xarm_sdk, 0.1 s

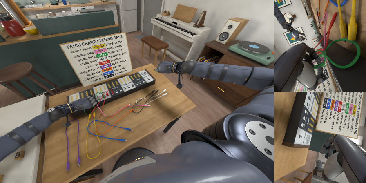R 555 -401 176, 66 -38 -64, 50 87 0, 11, tips 18 29 107, 17 65 108, 7 43 74, -10 40 66, -21 39 59. L 573 116 79, 81 -46 -37, 48 87 -4, 0, tips 16 -35 106, 19 -55 108, 7 -45 63, -10 -43 56, -22 -41 51. Base. Camera 120 -29 605, 58 -24 -78, -38 -93 0
right.set_servo_cartesian([555.4, -401.4, 175.7, -179.6, 50.1, 150.4])
right.set_gripper_position(94)
right.move_thumb(17.6, 28.6, 106.7)
right.move_index(17.4, 65.4, 107.8)
right.move_middle(6.5, 43.2, 73.9)
right.move_ring(-9.8, 40.2, 66.2)
right.move_little(-21.4, 39.3, 59.4)
left.set_servo_cartesian([573.0, 116.2, 78.6, -174.6, 68.0, 156.0])
left.set_gripper_position(0)
left.move_thumb(16.2, -35.3, 106.3)
left.move_index(18.9, -55.4, 108.4)
left.move_middle(6.6, -44.8, 62.6)
left.move_ring(-10.0, -43.0, 56.0)
left.move_little(-21.7, -41.5, 50.6)
base.move(0.0, 0.0, 0.0)

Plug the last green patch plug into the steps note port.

right.set_servo_cartesian([555.7, -401.4, 175.6, -179.6, 50.1, 150.4])
right.set_gripper_position(96)
right.move_thumb(17.7, 27.8, 105.9)
right.move_index(17.2, 65.3, 107.8)
right.move_middle(6.5, 43.2, 74.1)
right.move_little(-21.2, 39.4, 59.5)
left.set_servo_cartesian([573.1, 116.3, 77.3, -174.7, 68.0, 155.9])
left.move_thumb(20.1, -54.3, 95.3)
left.move_index(23.0, -37.4, 96.4)
left.move_middle(6.6, -44.8, 62.7)
left.move_ring(-10.6, -42.8, 55.3)
left.move_little(-21.3, -41.4, 50.5)
